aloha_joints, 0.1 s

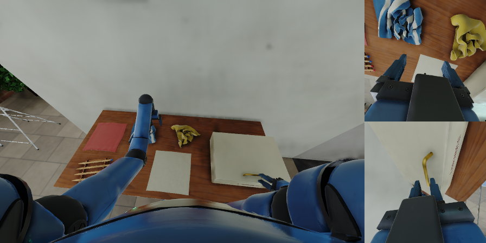R joints 89 -9 111 47 -112 15, 235 -459 205, 67 25 -70, -73 9 -67, 26. L joints -4 31 77 0 -108 4, 612 179 246, 0 0 -100, 0 -100 0, 94. Torso joints 830. Base. Camera 104 -3 947, 60 -2 -80, -4 -100 0
[-0.069, 0.548, 1.344, 0.000, -1.893, 0.069, 1.00, 1.551, -0.153, 1.937, 0.818, -1.962, 0.265, 0.28, 0.830, 0.000, 0.000, 0.000]

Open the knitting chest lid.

[-0.069, 0.549, 1.343, 0.000, -1.893, 0.069, 1.00, 1.560, -0.155, 1.932, 0.819, -1.965, 0.268, 0.28, 0.830, 0.000, 0.000, 0.000]
